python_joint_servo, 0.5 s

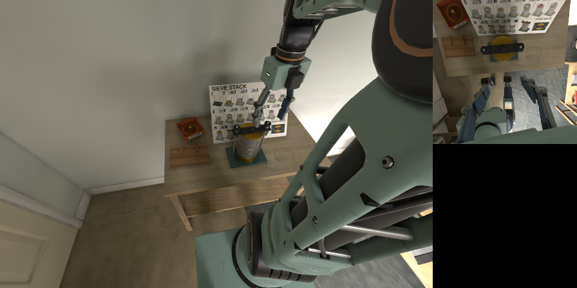R joints 15 -4 -4 111 0 73 150, 364 -117 345, 0 0 -100, 19 -98 0, 83. Torso joints 340. Base. Head -10 50. Camera -4 122 692, 63 -11 -77, -17 -98 0
arm.servo_j([0.263, -0.068, -0.067, 1.940, -0.007, 1.270, 2.622])
arm.gripper.move(0.083)
torso.move(0.340)
base.move(0.000, 0.000, 0.000)
head.move(-0.174, 0.872)

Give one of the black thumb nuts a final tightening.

finish()
